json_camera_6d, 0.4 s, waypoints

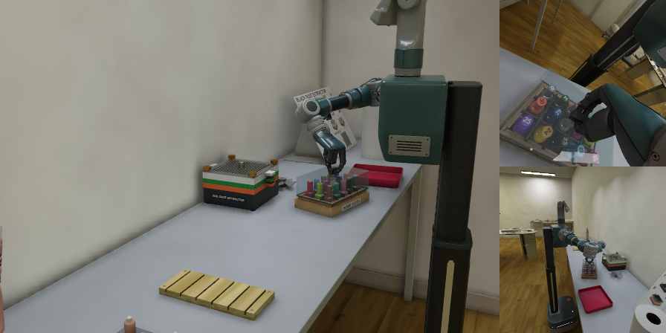R 292 9 1719, 2 97 24, 73 15 -67, 12, tips 15 33 124, 23 60 125, 6 60 125, -10 43 56, -22 42 51. Base. Camera 1488, -2 -96 -27
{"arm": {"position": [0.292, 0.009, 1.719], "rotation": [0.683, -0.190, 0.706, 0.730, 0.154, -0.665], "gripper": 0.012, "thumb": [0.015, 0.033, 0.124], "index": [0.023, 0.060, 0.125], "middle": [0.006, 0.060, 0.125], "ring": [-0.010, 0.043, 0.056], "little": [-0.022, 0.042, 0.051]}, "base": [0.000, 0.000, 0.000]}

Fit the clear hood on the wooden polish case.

{"arm": {"position": [0.292, 0.017, 1.721], "rotation": [0.678, -0.196, 0.708, 0.735, 0.156, -0.660], "gripper": 0.000, "thumb": [0.016, 0.051, 0.118], "index": [0.022, 0.053, 0.122], "middle": [0.005, 0.051, 0.121], "ring": [-0.010, 0.042, 0.056], "little": [-0.021, 0.042, 0.051]}, "base": [-0.001, -0.001, -0.001]}
